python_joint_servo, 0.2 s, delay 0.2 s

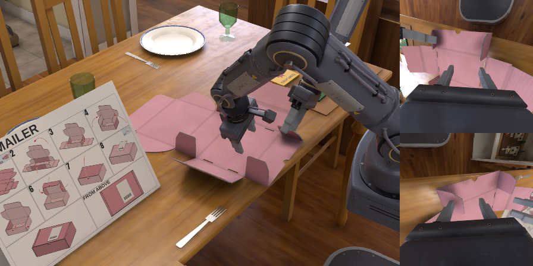R joints -12 48 7 123 -18 -4 32, 384 19 65, 17 49 -86, -4 87 49, 60. L joints 27 36 22 109 -12 37 2, 435 180 107, 2 -43 -90, -3 90 -43, 60. Torso joints 513. Base. Camera -94 1161 941, 45 -66 -59, -82 -57 0
right.servo_j([-0.201, 0.842, 0.119, 2.154, -0.319, -0.069, 0.560])
right.gripper.move(0.060)
left.servo_j([0.476, 0.625, 0.380, 1.907, -0.207, 0.652, 0.034])
left.gripper.move(0.060)
torso.move(0.513)
base.move(0.000, 0.000, 0.000)

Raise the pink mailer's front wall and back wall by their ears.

right.servo_j([-0.785, 0.893, -0.364, 2.254, -0.054, -0.279, 0.592])
right.gripper.move(0.054)
left.servo_j([0.211, 0.756, 0.204, 1.521, -0.373, 0.911, 0.214])
left.gripper.move(0.054)
